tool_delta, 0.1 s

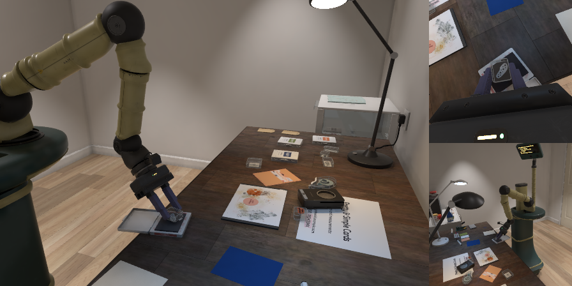R -120 448 729, 56 75 -36, -55 1 -84, 37. Camera 1239, 0 33 94, 100 1 0

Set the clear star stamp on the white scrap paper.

R524483492500500500485
